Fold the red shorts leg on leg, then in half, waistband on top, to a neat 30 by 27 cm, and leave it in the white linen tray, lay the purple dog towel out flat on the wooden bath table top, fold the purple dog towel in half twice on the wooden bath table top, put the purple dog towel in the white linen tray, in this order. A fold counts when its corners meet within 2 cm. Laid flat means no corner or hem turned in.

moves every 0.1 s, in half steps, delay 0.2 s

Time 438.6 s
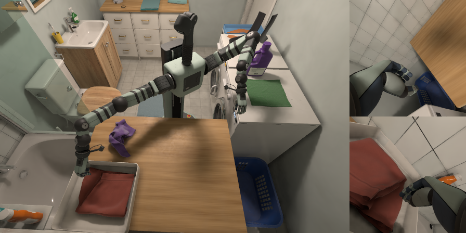C555 R385724316498600491476490403005t510532604i522549606m502551606r489552603e421683402 L602711411501599485491515599023t513479604i517443605m503443605r489443602e625641503

R518498501500528500500i499509499m501508499r501507499
R521500502500530500500t502497499i498503499
R521500502500530500500i497501500
R518500501500530500500
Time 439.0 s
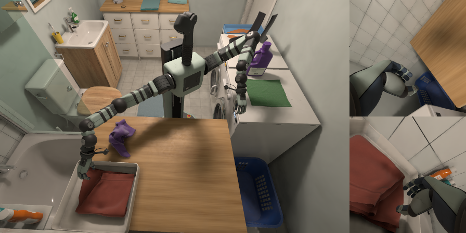C555 R389724316496600492457491410040t510513604i522566606m503565606r490565602e418689405 L602711411501599485491515599023t513479604i517443605m503443605r489443602e625641503

R516500501500530500500t501500500i498500500
R516500501502530499500
R516500501502530499500t501500500
R514502502500530500500
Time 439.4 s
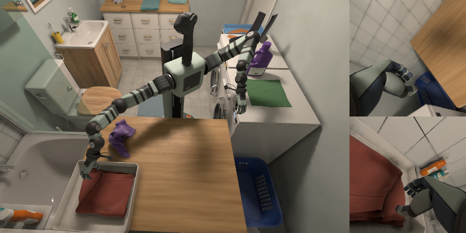C555 R392724315495600493440491421041t511513604i519566606m503566606r490566602e419688404 L602711411501599485491515599023t513479604i517443605m503443605r489443602e625641503

R512502503500530500500t501501500i499499499
R510504503502532499500
R510506503500532497500i499500500
R511506502499530498500t501500500
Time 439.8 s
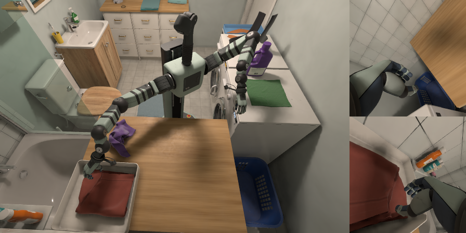C555 R395725315494600495423492437040t512513604i518565605m503566606r490566602e423682400 L602711411501599485491515599023t513479604i517443605m503443605r489443602e625641503

R510508503502530499500
R507508502502530499500
R508510501500530500500
R507510502500530500500
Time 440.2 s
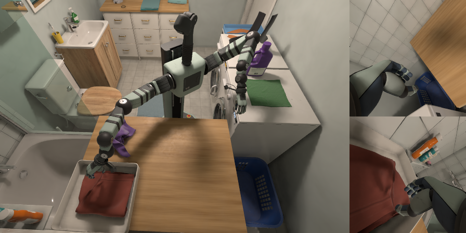C555 R397728315495600498409494459040t513513604i518566605m503566606r490566602e434675390 L602711411501599485491515599023t513479604i517443605m503443605r489443602e625641503

R505508504502526499500
R504514505500520497500
R502516506499514498500
R500502507500510500500e546530481
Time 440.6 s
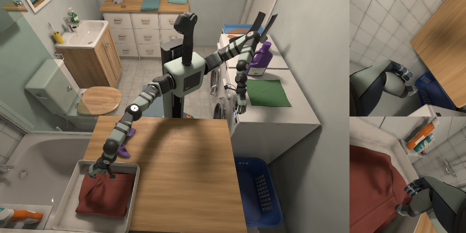C555 R398731315495600499403495478040t513513604i518566605m503566606r490566602e450678380 L602711411501599485491515599023t513479604i517443605m503443605r489443602e625641503

R501492504e531520488
hold
hold
hold
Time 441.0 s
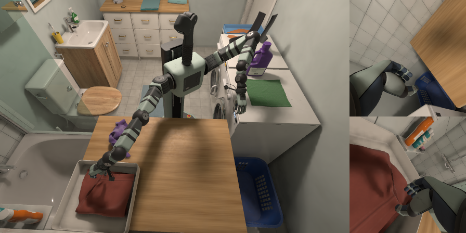C555 R398731314495600499402495481040t513513604i518566605m503566606r490566602e456682378 L602711411501599485491515599023t513479604i517443605m503443605r489443602e625641503

hold
Ri500489500m500489499r500513500
Rr500517500
Rr500515500
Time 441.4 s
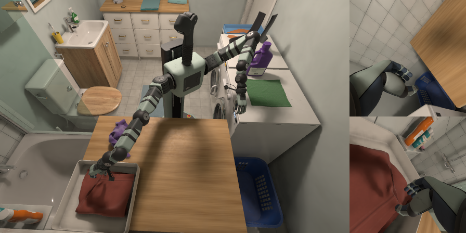C555 R398731315495600499402495481038t513513604i518564606m503564606r490568602e456682378 L602711411501599485491515599023t513479604i517443605m503443605r489443602e625641503

Rr500509500
hold
hold
hold
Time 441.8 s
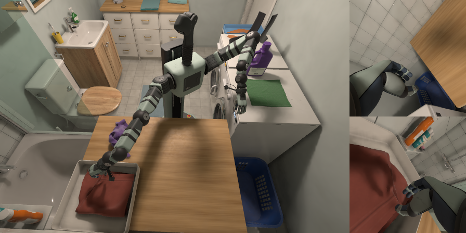C555 R398731315495600499402495481029t513513604i518555605m503555605r490585603e456682378 L602711411501599485491515599023t513479604i517443605m503443605r489443602e625641503

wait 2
R499502506
R495508506e491500502
R493512508e486496505
R492514506e488500504
R495518506e490504503
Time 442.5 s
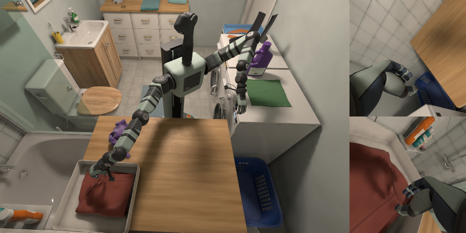C555 R397733315495600499402495481029t513513604i518555605m503555605r490585603e454682378 L602711411501599485491515599023t513479604i517443605m503443605r489443602e625641503

R499518506e490502503
R501518504e492500503
R501516504
R501514504
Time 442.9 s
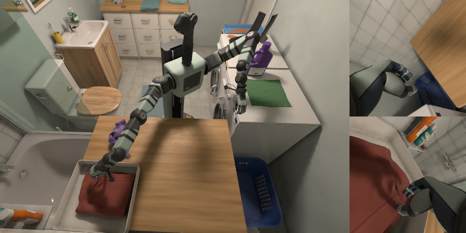C555 R396737315495600499402495481029t513513604i518555605m503555605r490585603e451682379 L602711411501599485491515599023t513479604i517443605m503443605r489443602e625641503

R501512504
hold
R501500504
hold
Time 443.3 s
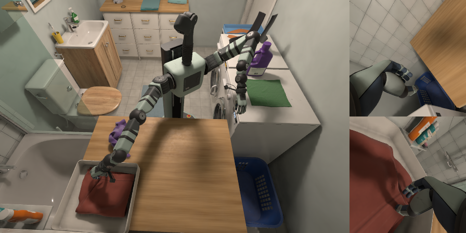C555 R396740315495600499402495481029t513513604i518555605m503555605r490585603e451683379 L602711411501599485491515599023t513479604i517443605m503443605r489443602e625641503

hold
Rt501505500i500494500m500493500
Rt502518501i500485496m501486496
Rt503524498i500485495m501486494
Rt502521498i499489496m501490495
hold
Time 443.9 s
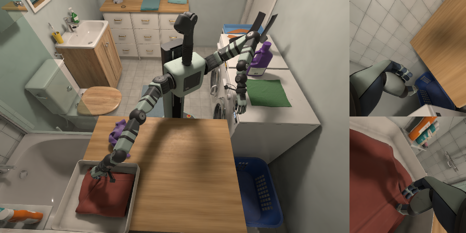C555 R396740315495600499402495481011t514522605i518545604m504545603r490585603e451683379 L602711411501599485491515599023t513479604i517443605m503443605r489443602e625641503

Ri499495498
hold
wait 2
R499498508
R498498511
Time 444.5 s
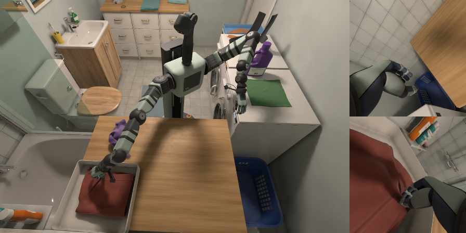C555 R396740315495600499402495481000t514530605i517543603m504541601r490585603e451683379 L602711411501599485491515599023t513479604i517443605m503443605r489443602e625641503

R497496517
R497496520
R496496518
R497496517
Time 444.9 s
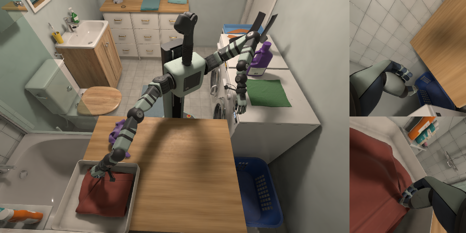C555 R395740317495600499402495482000t514530605i517543603m504541601r490585603e445679382 L602711411501599485491515599023t513479604i517443605m503443605r489443602e625641503

R499498516
R498498514
hold
hold
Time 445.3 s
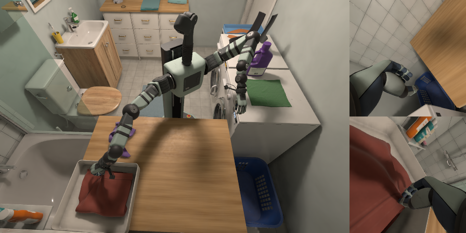C555 R395740320495600499402495482000t514530605i517543603m504541601r490585603e441677385 L602711411501599485491515599023t513479604i517443605m503443605r489443602e625641503

hold
Rt500499499i500512502m499514504
Ri500511501m499513503
Ri500511501m499513503
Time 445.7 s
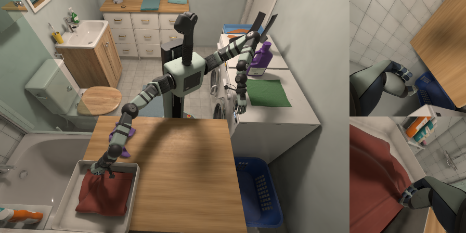C555 R395740320495600499402495482001t515530605i517545603m504543601r490585603e441677385 L602711411501599485491515599023t513479604i517443605m503443605r489443602e625641503

Ri501511501m500512502
hold
hold
Rm500502500
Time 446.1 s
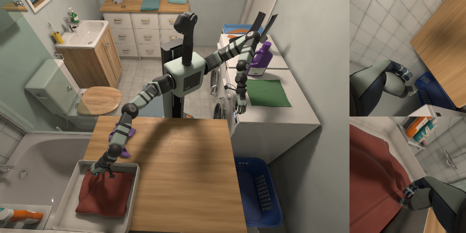C555 R394740320495600499402495482018t515529604i518560605m504560605r490585603e441677385 L602711411501599485491515599023t513479604i517443605m503443605r489443602e625641503

hold
hold
R501488504
R498478504
R496470505498496501500
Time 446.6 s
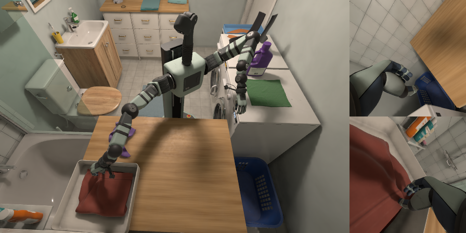C555 R394739320495600499402495482020t515529604i518561605m504562605r490585603e441676385 L602711411501599485491515599023t513479604i517443605m503443605r489443602e625641503

R494466505498492501500
R491466504500484500500
R491468502500474500500
R490472500498470501500
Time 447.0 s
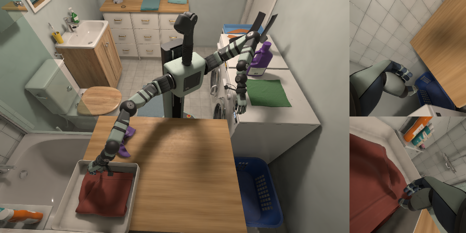C555 R393733320495600499403495475020t514529604i518561605m504562605r490585603e437673389 L602711411501599485491515599023t513479604i517443605m503443605r489443602e625641503

R487474499498470501500
R488476497498470501500
R488478497500470503500
R488480497500470503500
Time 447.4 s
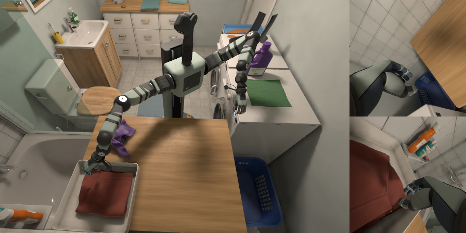C555 R390727319495600497412494454020t514529604i518561605m504562605r490585603e428672396 L602711411501599485491515599023t513479604i517443605m503443605r489443602e625641503

R491482494498470501500e474536522
R494486495498470501500e475560516
R490492500500474500500
R490494503500474500500
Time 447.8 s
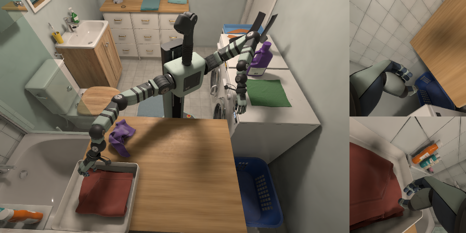C555 R388724317495600495424492435020t514529604i518561605m504562605r490585603e422680401 L602711411501599485491515599023t513479604i517443605m503443605r489443602e625641503

R494494502498472501500
R492498503500470503500
R494498502500468503500
R494498502498470501500
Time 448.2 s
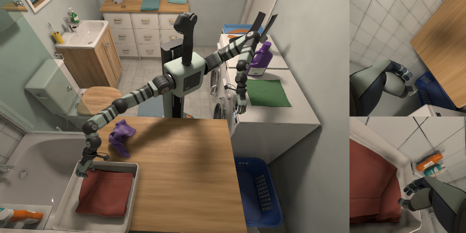C555 R386723317495600494440492421020t514529604i518561605m504562605r490585603e420689403 L602711411501599485491515599023t513479604i517443605m503443605r489443602e625641503

R496498501497470500500e499490506
R496496501498470501500
R497496502500470500500
R497498502499472498500
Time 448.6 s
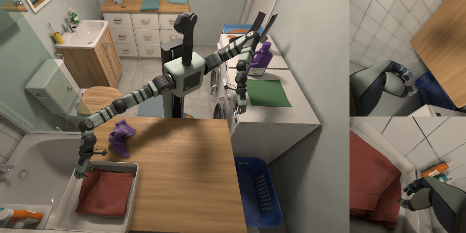C555 R384723317496600492460491409020t514529604i518561605m504562605r490585603e419688404 L602711411501599485491515599023t513479604i517443605m503443605r489443602e625641503

R497498502498474501500
R500498503500480500500
R501498502500486500500
R502496503500492500500
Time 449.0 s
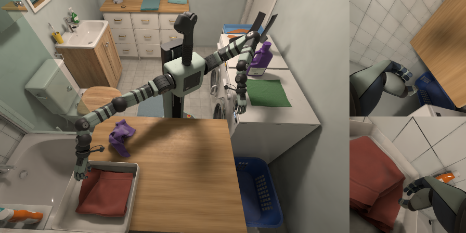C555 R384723316498600491478490403020t514529604i518561605m504562605r490585603e422681401 L602711411501599485491515599023t513479604i517443605m503443605r489443602e625641503

R501498504
hold
R501498504
hold
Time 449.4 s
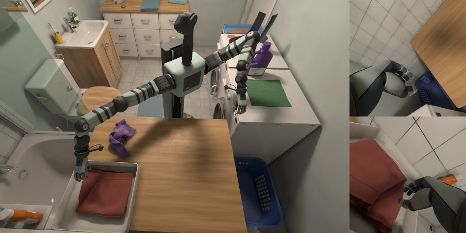C555 R384723316498600491482490402020t514529604i518561605m504562605r490585603e424678399 L602711411501599485491515599023t513479604i517443605m503443605r489443602e625641503

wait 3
R502498503
hold
hold
R507496510t498491500i500498500m500497500r500475500
R515490517497498500500t498487500i500501500m500501500r500479500
R522484526497494500500t498485500i500505500m500505500r500487499
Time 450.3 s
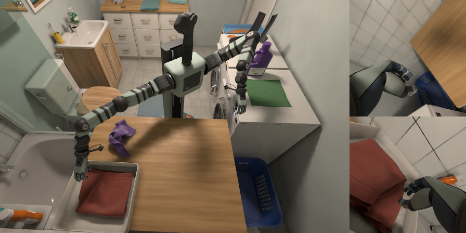C555 R384723316498600491482490402020t514529604i518561605m504562605r490585603e424678399 L602711411501599485491515599023t513479604i517443605m503443605r489443602e625641503

R526480535498494501500t499487500i500509500m500509500r500503499
R531476542497494502500t500491500e485558526
R532476544497494502500e484536529
R528480539498494501500e486516525
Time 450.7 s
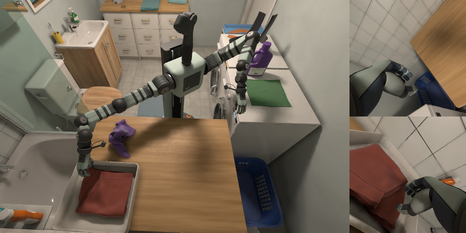C555 R388721320499599489484489402039t512514605i518565605m504566605r489567603e418691405 L602710411501599485491515599023t513479604i517443605m503443605r489443602e625641503

R521486529e485498526
R518488524502496499500e482486530
R521488525500496500500e482488530
R527482530500494500500e481486539
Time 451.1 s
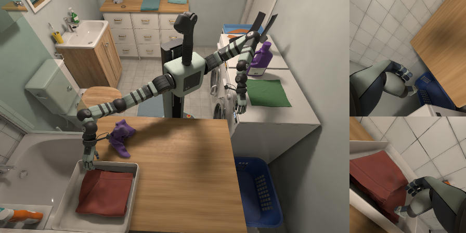C555 R394716328498599487489487402048t512509605i518569605m504570605r489570602e413696414 L602711411501599485491515599023t513479604i517443605m503443605r489443602e625641503

R533476538499494498500e480486547
R532478541497494500500e480484547
R530480538498494501500e485488541
R523484528500494500500e492490526
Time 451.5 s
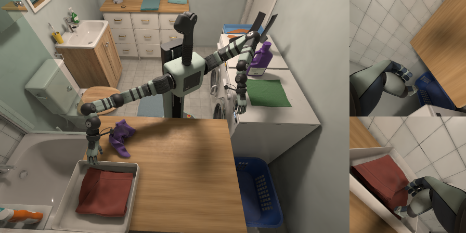C555 R400712335499599486493486401048t512509605i518569605m504570605r489570602e409693423 L602711411501599485491515599023t513479604i517443605m503443605r489443602e625641503

R515490521e495492516
R509494513e497496510
hold
hold
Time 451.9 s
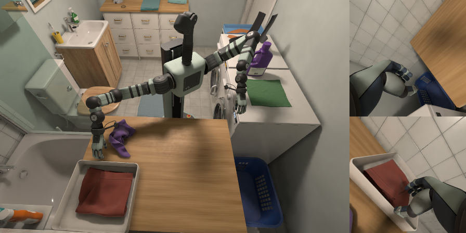C555 R404710340499599485496485401048t512509605i518569605m504570605r489570602e408691427 L602711411501599485491515599023t513479604i517443605m503443605r489443602e625641503

hold
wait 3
R498498501
hold
hold
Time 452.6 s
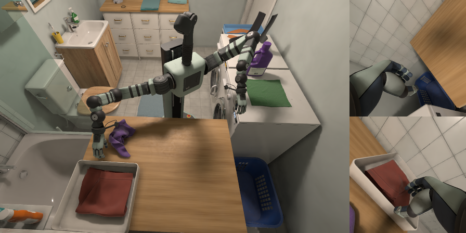C555 R405710340499599486496486401048t512509605i518569605m504570605r489570602e408691428 L602711411501599485491515599023t513479604i517443605m503443605r489443602e625641503

hold
R503498500
R504498499498498501500 B500500499
R506498498 B500500497
R508496497499498498500 B500500496
R512496493 B500500495
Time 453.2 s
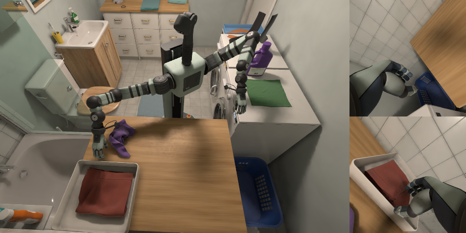C555 R405710340499599485497485401048t512509605i518569605m504570605r489570602e407691428 L602711411501599485492515599023t513479604i517443605m503443605r489443602e625641502

R515498494500498500500 B500500494
R518498491500496500500 B500500492
R520498490500496500500 B500500491
R521498489500496500500 B500500490
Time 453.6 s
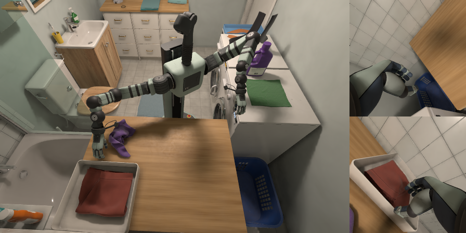C555 R405710340500599485496485401048t512509605i518569605m504570605r489570602e407691428 L601711409501599485493515599023t513479604i517443605m503443605r489443602e626641500

R525498486500496500500 B500500489
R526498484500494500500 B500500488
R527498483500494500500 B500500487
R530498480498494501500 B500500486
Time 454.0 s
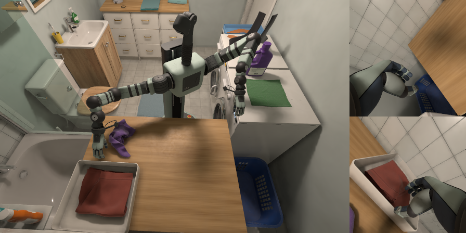C555 R405710340500599485496485401048t512509605i518569605m504570605r489570602e406690428 L598711406500599485497515599023t513479604i517443605m503443605r489443602e626641497

R533498480498494501500 B500500485
R536498480500494500500 B500500484
R537498478500494500500 B500500483
R538498476500492500500 B500500482
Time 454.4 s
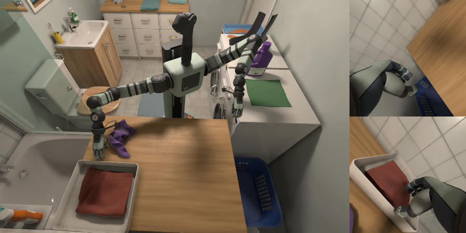C555 R405710340499599485497485401048t512509605i518569605m504570605r489570602e404689429 L594711403500599485501515599023t513479604i517443605m503443605r489443602e626641491

R541498473499492499500 B500500481
R543498473499492499500 B500500480
R544496473500492500500 B500500480
R544498473500492500500 B500500479
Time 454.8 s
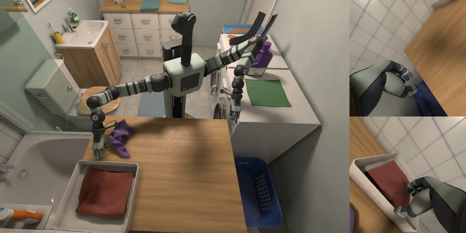C555 R405710340500599485497485401048t512509605i518569605m504570605r489570602e402688431 L589711398499599485507515599023t513479604i517443605m503443605r489443602e626641485

R545498471500492500500 B500500479
R547498470500492500500 B500500478
R549498469500490500500 B500500477
R550498469499490502500 B500500477
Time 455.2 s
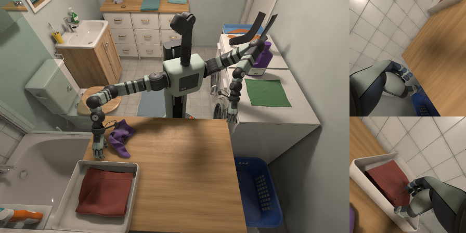C555 R405710340500599485497485401048t512509605i518569605m504570605r489570602e400686431 L583711394498599485513515598023t513479604i517443605m503443605r489443602e625641478

R551496467499490502500 B500500477
R552496467498490499500 B500500476
R553498468498492499500 B500500476
R552500467500492500500 B500500476
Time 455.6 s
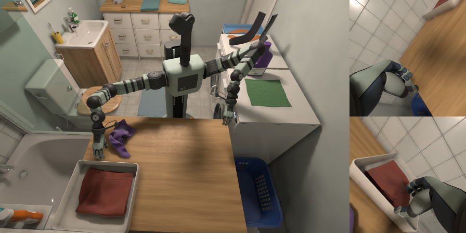C555 R405709340499599485497485401048t512509605i518569605m504570605r489570602e399684432 L575711389497599486520515597023t513479604i517443605m503443605r489443602e624641470

R553498467500490500500 B500500476
R554498467500490500500 B500500475
R554498466500490500500 B500500475
R552496467500490500500 B500500476
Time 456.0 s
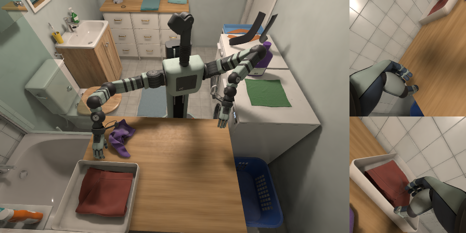C555 R405710340499599485496485401048t512509605i518569605m504570605r489570602e398683433 L569711385496599486526515595023t513479604i517443605m503443605r489443602e622641464

R553496467498490499500 B500500476
R554496467498490499500 B500500475
R552498467500490500500 B500500476
R552498466500490500500 B500500476
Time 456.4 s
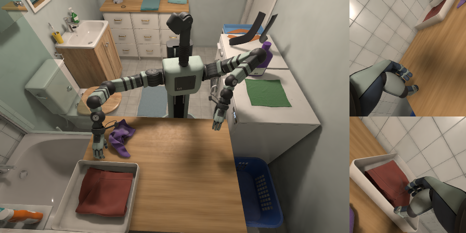C555 R405710340500599485496485401048t512509605i518569605m504570605r489570602e397681434 L559711381495599486534515593023t513479604i517443605m503443605r489443602e619641453

R552498468499490502500 B500500477
R551498469499490502500e522500459 B500500477
R549498470500492500500 B500500477
R548500471500492500500 B500500478
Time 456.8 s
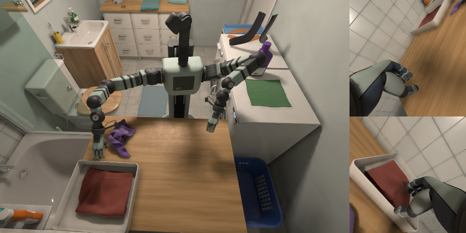C555 R405710340499599485497485401048t512509605i518569605m504570605r489570602e398679435 L551711378494599487541515590023t513479604i517443605m503443605r489443602e616641446

R547496470498492499500 B500500479
R546496471498492499500 B500500479
R545496472500492500500 B500500479
R544498473500492500500 B500500480
